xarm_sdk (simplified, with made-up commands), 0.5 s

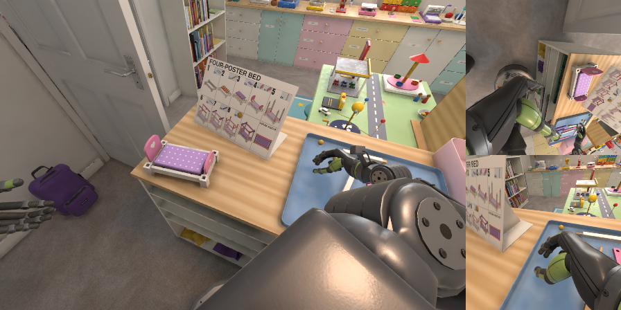R 229 -534 79, 54 36 -76, 53 -85 -2, 27, tips 15 26 124, 24 68 125, 6 68 125, -10 40 66, -21 39 59. L 503 173 247, -24 -96 -18, -18 -14 97, 96, tips 15 12 123, 21 -106 124, 4 -106 125, -13 -107 122, -28 -104 102. Base. Head -37 49. Camera 82 -47 619, 52 -39 -76, -61 -80 0
right.set_servo_cartesian([229.0, -533.7, 78.6, -178.5, -40.1, 31.2])
right.set_gripper_position(241)
right.move_thumb(15.1, 25.9, 124.2)
right.move_index(23.5, 67.9, 124.9)
right.move_middle(5.9, 68.2, 125.2)
right.move_ring(-9.7, 40.0, 66.2)
right.move_little(-21.4, 39.1, 59.3)
left.set_servo_cartesian([502.8, 173.4, 247.1, 100.5, -7.9, -15.3])
left.set_gripper_position(850)
left.move_thumb(15.0, 12.0, 123.1)
left.move_index(21.1, -105.7, 124.2)
left.move_middle(4.0, -106.2, 125.3)
left.move_ring(-12.6, -106.9, 121.5)
left.move_little(-28.1, -104.4, 102.2)
base.move(0.0, 0.0, 0.0)
head.move(-37.3, 49.4)

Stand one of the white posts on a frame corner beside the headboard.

right.set_servo_cartesian([149.6, -627.7, 76.5, -179.0, -31.3, 29.6])
right.set_gripper_position(249)
right.move_thumb(15.2, 25.0, 124.3)
right.move_index(23.5, 68.2, 125.0)
right.move_middle(5.9, 68.5, 125.3)
right.move_ring(-9.7, 40.0, 66.4)
right.move_little(-21.0, 38.5, 59.4)
left.set_servo_cartesian([502.9, 173.3, 247.1, 100.4, -7.8, -15.3])
base.move(-0.1, 0.0, 0.0)
